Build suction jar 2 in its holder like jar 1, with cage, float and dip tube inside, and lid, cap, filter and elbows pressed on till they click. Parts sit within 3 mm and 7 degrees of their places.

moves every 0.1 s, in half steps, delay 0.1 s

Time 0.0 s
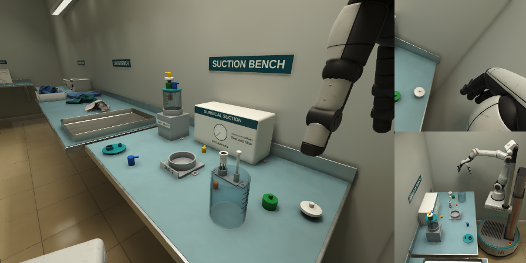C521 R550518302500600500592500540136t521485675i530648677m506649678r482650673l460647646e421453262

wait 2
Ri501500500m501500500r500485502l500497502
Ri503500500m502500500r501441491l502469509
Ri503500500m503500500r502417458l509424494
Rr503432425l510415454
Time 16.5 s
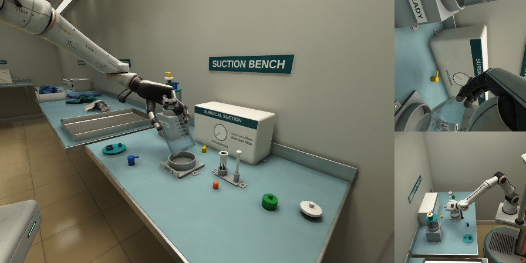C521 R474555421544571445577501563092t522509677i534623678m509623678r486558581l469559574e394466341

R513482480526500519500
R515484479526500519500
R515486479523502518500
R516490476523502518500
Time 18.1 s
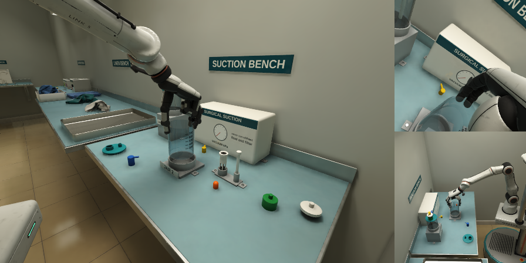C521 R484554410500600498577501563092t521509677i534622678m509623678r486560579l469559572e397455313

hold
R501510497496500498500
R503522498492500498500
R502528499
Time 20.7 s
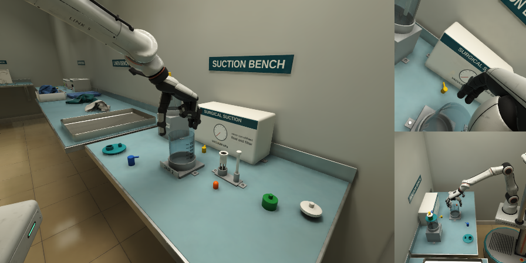C521 R480554411501600495577502564114t521499676i534634678m509634678r486557591l470556582e396455314

R394496538501494502500l500500502
R387522542501494502500r500500501
R386530541503494501500l501500501
R388534540504492502500
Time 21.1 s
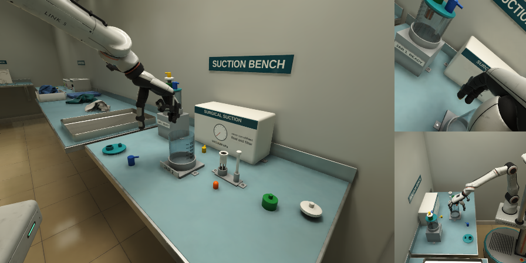C521 R458553420502600496574501567114t521499676i534634678m509634678r486557594l469556584e389453311

R391536540502492503500
R393540541502494503500
R392544539504494502500
R394544538504494502500
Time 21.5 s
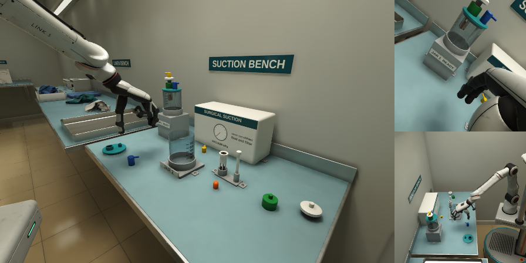C521 R437561428502600497571500570114t521499676i534634678m509634678r486557594l470556585e386453313

R392546539504494502500
R395546540504494502500
R400546537502492503500
R418540530502494503500
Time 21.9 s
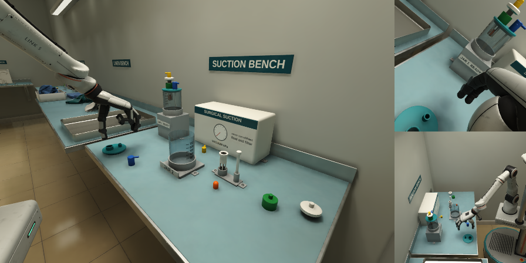C521 R411572438502600500568499574114t521499676i534634678m509634678r486557594l470556585e383455320

R440530521504496502500
R469514510
R489502502
hold
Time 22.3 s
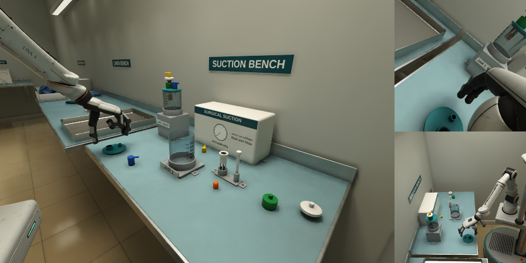C521 R400578442501600501566498575114t521499676i534634678m509634678r486557594l470556585e380457326

hold
hold
hold
R503498498
hold
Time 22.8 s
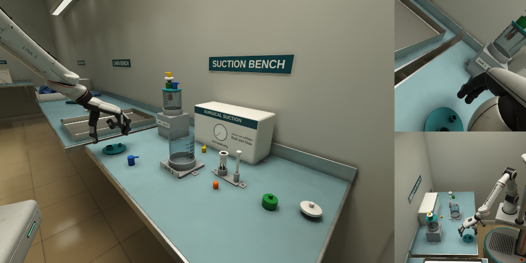C521 R400577443501600501566499575114t521499676i534634678m509634678r486557594l470556585e380457326

hold
R501500497
hold
hold
R502518499499500498500
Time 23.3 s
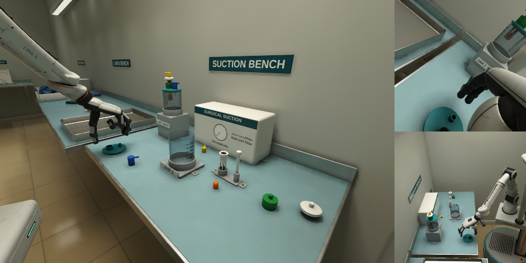C521 R400578443501600501566499575114t521499676i534634678m509634678r486557594l470556585e380457326

R502538499497500499500
R502552499497498499500
R502552499499498498500
R501546497499500498500
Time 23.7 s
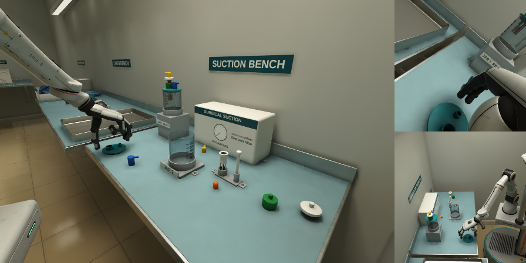C521 R401586443501600499565500576114t521499676i534634678m509634678r486557594l470556585e381459331

R501532497
R502516499
hold
hold
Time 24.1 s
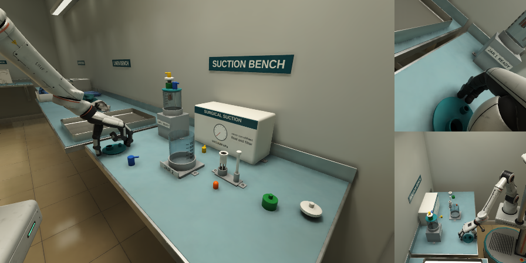C521 R401593442502600499565500576114t521499676i534634678m509634678r486557594l470556585e381461335

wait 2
Rt500503500i500497500m500497500
Rt500506500i500495500m500495500
Ri500495500m500495500
Rt500505500i500495500m500495500
Rt500505500i500495500m500495500
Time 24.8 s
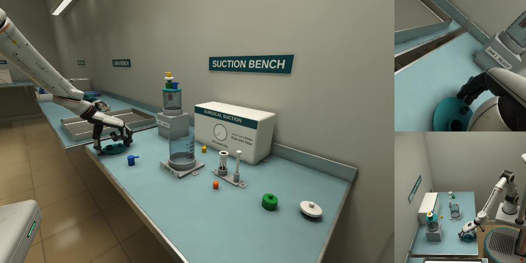C521 R401592443502600499565500576105t521504676i534630678m509630678r486557594l470556585e381461335

Rt500501500i500495500m500495500
Rt500504500i499499500m500499500
Rt500511501i499497501m500497500r500500497l500500497
Rt501517501i499494501m500495500r500500496l501500496
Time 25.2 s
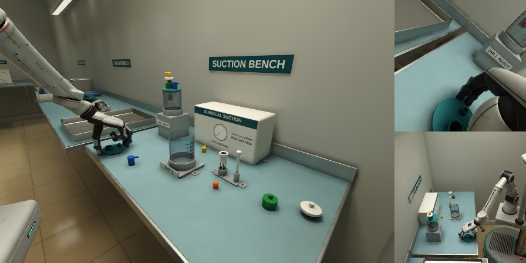C521 R401592443502600499565500576101t521504676i534626678m508627678r486557594l470556585e381461335

Rt501517500i500492500m500493499r500500496
R501494497m500492499r500500496l501501496
R504470495500502500500t500515500r500500496
R515442490500508500500r500501496l501501497
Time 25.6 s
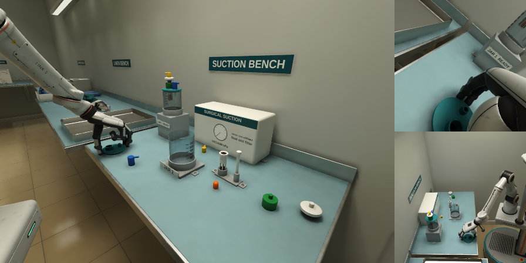C521 R401592442502600499565500576099t522507677i534627678m508627678r486557589l470556580e381461335

R540418482500520500500r500501496l500501497
R567410472500534500500
R584414464500544500500r500501496l500501497
R595422459500550500500
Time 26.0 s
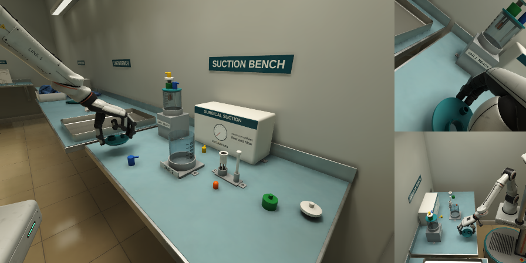C521 R409577439502600499576499565098t521507677i534627678m509627678r486558584l470558576e382457326

R601432458500552500500r499501497l500501497
R605436457499554498500
R609442455499554498500r499502498
R611448454499556498500
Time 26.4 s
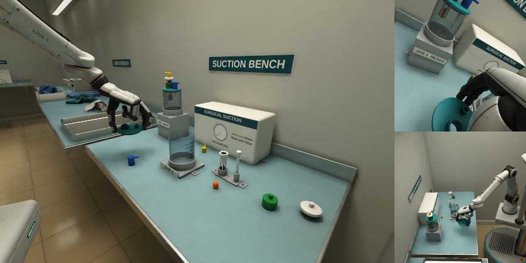C521 R430561431501600500595499532098t521507677i534627678m509627678r486558581l469559573e384456321

R612454453499558498500
R615458454499558498500
R617464453499558498500
R616472451498560497500
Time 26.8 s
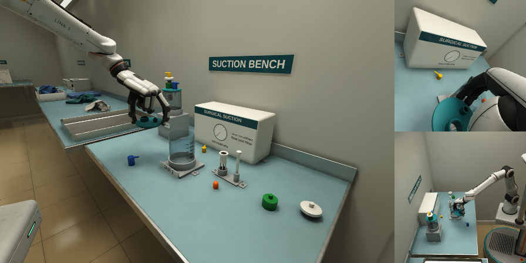C521 R454551421500600501599500490098t521507677i534627678m509627678r486560580l469559572e390457324

R616488451498560497500
R609506455499554498500
R579528467499540498500
R540540482499522498500
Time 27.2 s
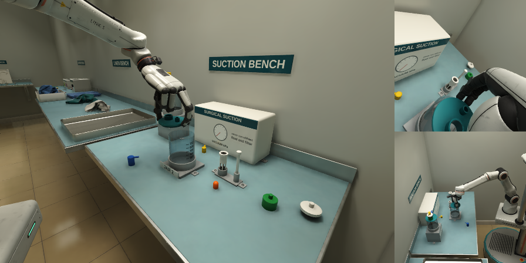C521 R479548412500600500586500449098t521507677i534627678m509627678r486560580l469559572e400463333

R512528493
R504508495
hold
R501498497499500498500
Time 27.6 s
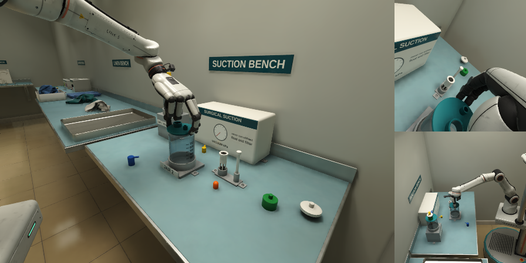C521 R484554409500600500581500441098t521507677i534627678m509627678r486560580l469559572e404466337

R499498498
hold
hold
hold
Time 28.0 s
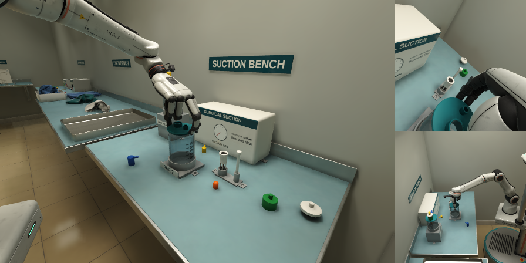C521 R484554409501600499581499441098t521507677i534627678m509627678r486560580l469559572e404466337

R498498497
R496498498
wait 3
R502506496498498504500
R503516498497494507500
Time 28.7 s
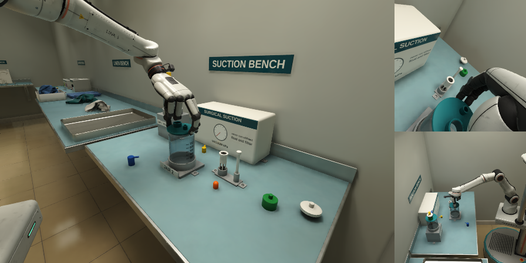C521 R484554410501600499581499441098t521507677i534627678m509627678r486560580l469559572e404466337

R503520498
R501514497498498501500
hold
R499500498
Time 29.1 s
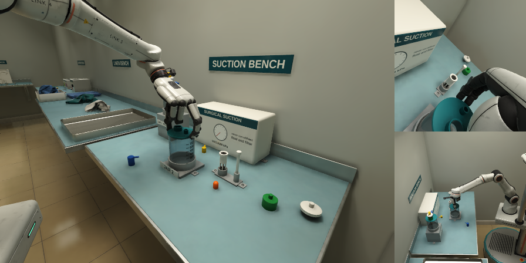C521 R484558409498600497582500443098t521507677i534627678m509627678r486560580l469559572e405467339

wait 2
Rt501508500i499496500m500496500
Rt500499500i500499500m500499500
Ri500501500m500501500
Rt500499500i500502500m500502500
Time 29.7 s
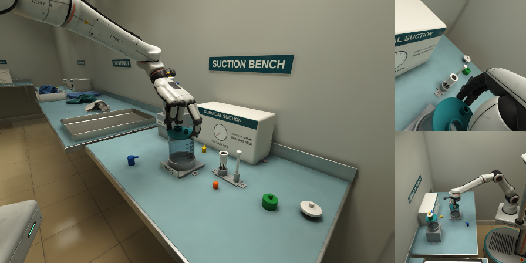C521 R484558409498600497582500443101t521505677i534627678m509628678r486560580l469559572e405467339

Rt500499500i500503500m500503500
Rt500498500i500503500m500503500
Rt500494500i500505500m500505500r500500504l501498504
Rr500498505l500498504
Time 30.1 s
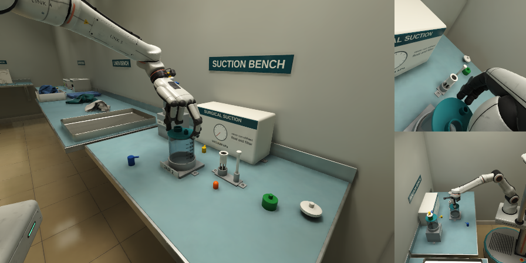C521 R484558409498600497582500443105t521504677i534630678m509631678r486560580l469559572e405467339

Rr501496506l501496505
Rr500498508l501498506
R499488498l501499505
R499472498502500499500r500501505l500501504
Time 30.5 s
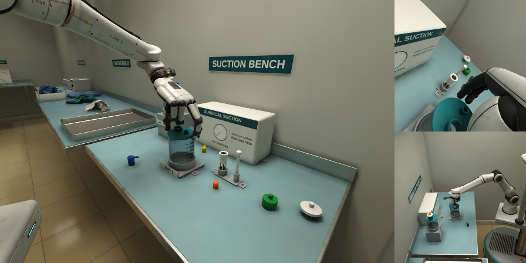C521 R484558409498600497582500443114t521499677i534634678m509634678r486556589l470555580e405467339

R497462499502500496500r500500503l501500503
R496462498r500500503
R496472498501500497500l501500502
R499486498
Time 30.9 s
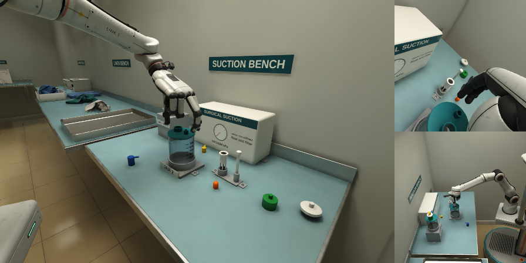C521 R484551410500600498582499443114t521498677i534634678m509634678r486557593l470555584e404466337

R499496498
hold
hold
R498498497500490500500t500506500i500493500m500494500
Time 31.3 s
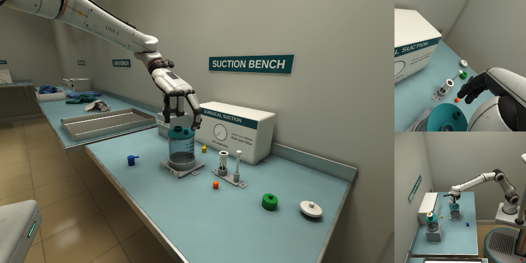C521 R484550410501600498582498443114t521498677i534634678m509634678r486557594l470555585e404466337

R498498497500480500500t500511500i500488500m500489500
R500498496502476499500t500512500i500487500m500488500
R500498496503476501500t500512500i500487500m500488500
R498498497500478500500t500511500i500487500m500488500
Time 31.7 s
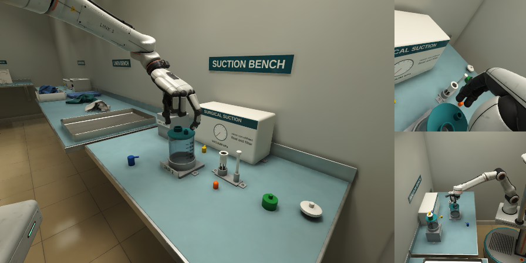C521 R484550410501600498590499456090t521510677i534621678m509623678r486557594l470555585e402463333

R498496497500476500500t500510500i500495500m500488500
R499498498502476499500t500508500i500495500m500495500
R500496496502476499500t500502500m500497500
R498498497502478499500t500503500
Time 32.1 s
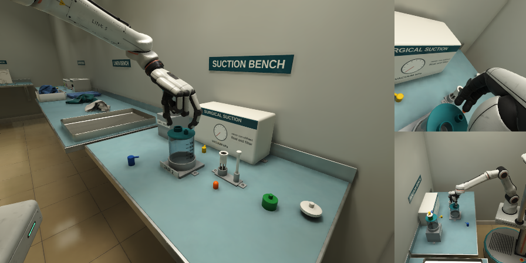C521 R484550410501600498596499473067t521522677i534611678m509611678r486557594l470555585e400460329

R498498497502478499500m500497500r500500499l500500499
R498498497502476499500t500501500m500499500l501500500
R501498497502476499500t500503500i500498500m500498500l500500499
R500498496502476499500t500501500i500499500m500501500l500500501
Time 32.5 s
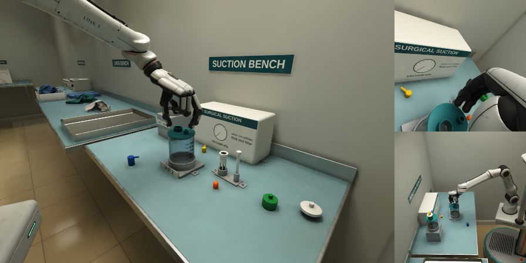C521 R484550410501600499600499490064t521523677i534609678m508608678r486557593l470555584e398458324

R500498496502476499500
R498496497502478499500t500499500i500501500r500500501
R498498497500478500500
R500498496500476500500
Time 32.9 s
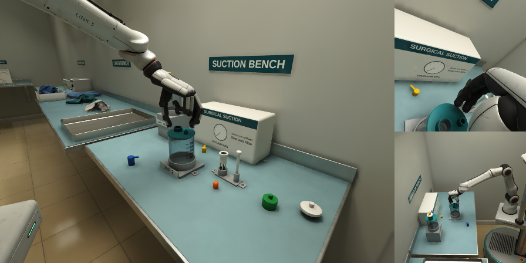C521 R484550410502600500600498508063t521524677i534609678m508609678r486557594l470555585e396456319

R500498496502476499500
R501496497503478501500
R500500496503478501500
R500504496502482499500
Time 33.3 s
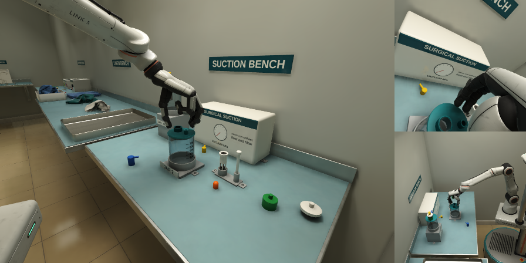C521 R484551410501600500597499526064t521524677i534609678m508609678r486557594l470555585e395455316

R498510497502488499500
R499520498500492500500
R501526497
R501528497
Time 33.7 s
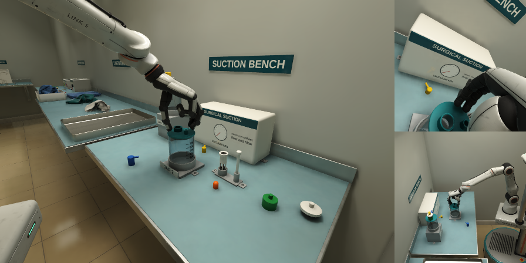C521 R484554410502600500594498535064t521524677i534609678m508609678r486557594l470555585e395455314

R499524498
R498532497
R500542496m501500500
R499544494
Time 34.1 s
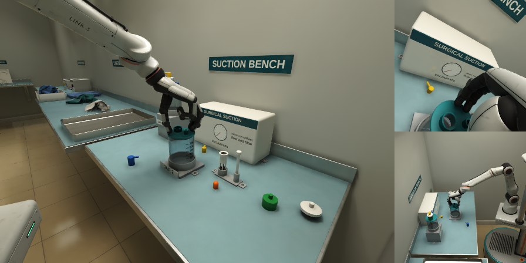C521 R484556410501600501594499535064t520523676i534609678m508609677r486557594l470555585e396455316

R499544494499502498500
Ri500499500
R499542494t502507500i499497500m500498500r500500498l501500498
R499540494t502509500i499495500m500496500r500500497l501500497
R499526494t502507500i500497500m500498500
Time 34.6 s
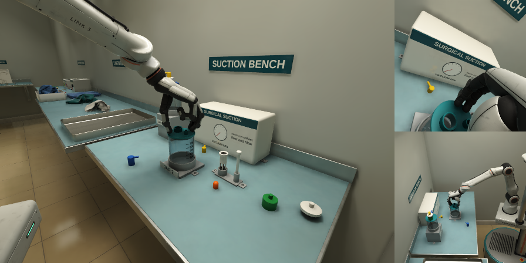C521 R484556410500600501594500535064t520523676i534609678m509609677r486557594l470555585e396455316

R499508494t502502501i500499500m500501501r499500500l500500501
R500482496t502498501i500501500m500505501r500500502
R501458497t501496501i500503500
R499448498t500497500
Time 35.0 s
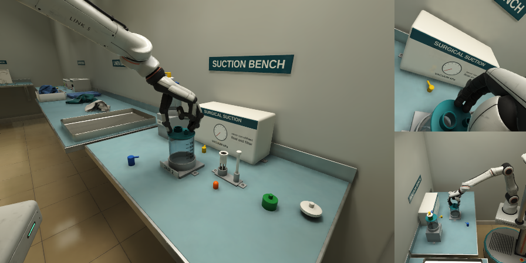C521 R484555409500600500594500534062t521525677i534608678m509609678r486557593l470555584e396455315

R498460497i500501500
R500478496
R501492497
hold
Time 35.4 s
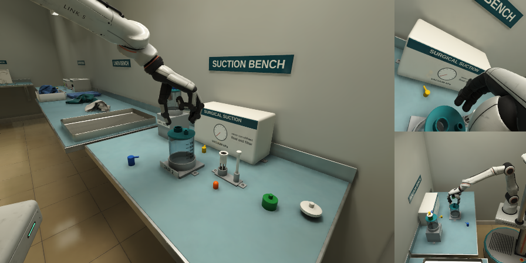C521 R484547409502600501594498534068t521522677i534611678m509611678r486557593l470555584e394454313

hold
R515488490500494500500t500503500i500497500m500497500
R534484483500484500500t500509500i500492500m500491500
R555496475503474501500t500512500i500488500m500488500
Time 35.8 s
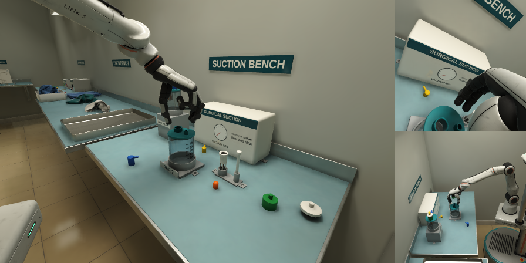C521 R485546409502600500593498536067t521522677i534610678m509610678r486557593l470555584e394454313

R571516467502468499500t500504500i500499500m500499500
R576528464502468499500i500499500m500499500
R571532467502470499500t500503500i500497500m500497500
R568532469503472498500t500505499m500495499r500500499l500500499
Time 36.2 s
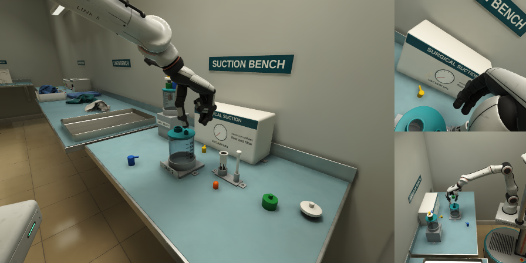C521 R499549403501600501583499555052t521530677i534604678m509604678r486557593l470555584e400455313

R568532469503472498500t500501500i500499500m500499500r500500501l500500501
R570536468503470498500t500502500i500499500m500499500l501500500
R565536471503472498500t500499500r500500501l501500501
R555532475503476498500t500503500i500498500l501500500
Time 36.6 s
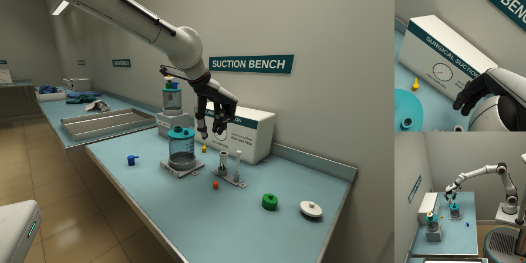C521 R514556397501600502569498572045t521533677i534600678m509599678r486557594l470555585e412460315

R540524482503482498500t500501500
R520512490
hold
hold
